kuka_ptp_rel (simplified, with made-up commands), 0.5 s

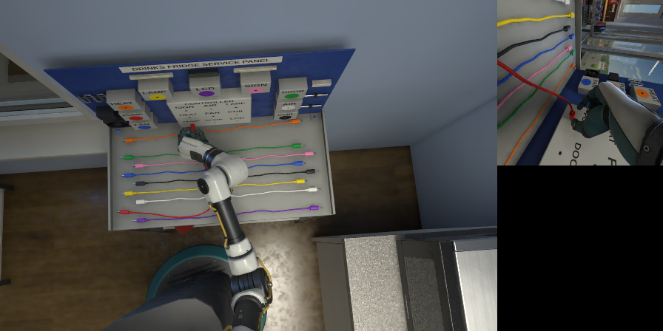R joints 12 12 100 45 -56 -100, 582 -226 100, 80 -15 -58, 20 98 2, 11, tips 15 29 124, 15 65 125, 6 43 73, -10 40 65, -21 39 59. Torso joints 440. Base. Camera 236 -290 1270, 17 -6 -98, -32 -95 0

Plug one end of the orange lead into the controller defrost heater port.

PTP_REL {A1 -5.08, A2 0.24, A3 6.66, A4 -12.01, A5 8.49, A6 29.49}
GRIP(10.2)
SET_ring({ring_x 0.0, ring_y -0.2, ring_z 1.3})
